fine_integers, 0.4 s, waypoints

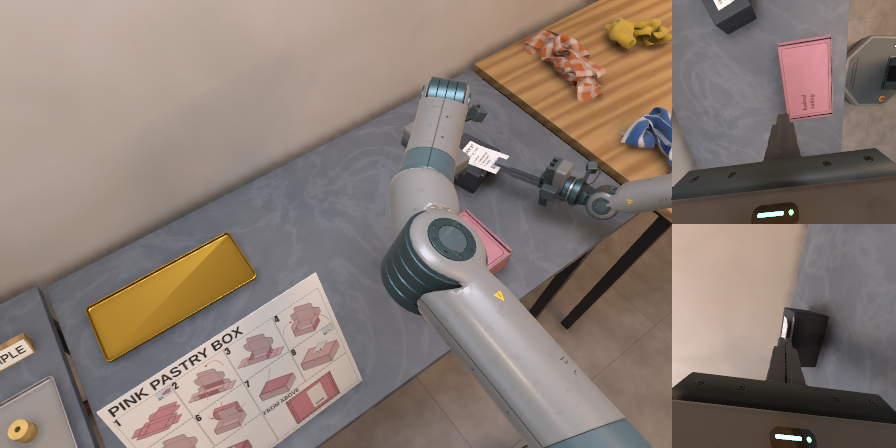R 844 -217 89, 90 40 -17, -15 -7 -99, 0. L 759 99 248, 0 0 -100, -99 -15 0, 0. Base. Camera 296 528 1057, 50 -24 -83, -46 -89 -2
84384,-21711,8924,-15206,9898,-8356,8,75859,9917,24806,23814,-20467,-21,0,0,0,0

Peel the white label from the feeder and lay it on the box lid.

84309,-21712,10727,-15206,9892,-8350,0,75783,9932,24917,23823,-20472,-7,0,-5,-5,-5
